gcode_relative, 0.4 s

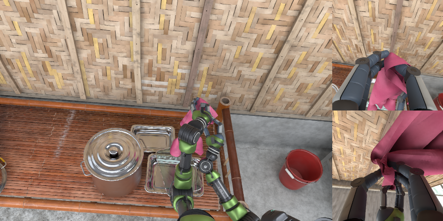R 694 105 579, 92 22 34, -1 85 -52, 0, tips 0 -7 142, 12 8 144, -12 8 145. L 719 183 678, 97 8 -23, 8 -100 0, 0, tips 0 5 146, 12 -5 147, -12 -3 148. Camera -176 384 1783, 60 -3 -80, 4 -100 7

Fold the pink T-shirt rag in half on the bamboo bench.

T1 G91 G1 X1.9 Y-14.9 Z12.8 A7.4 B13.8 C10.2 S0.0
T2 G91 G1 X0.0 Y2.5 Z-4.9 A-0.3 B4.5 C-5.8 S0.0
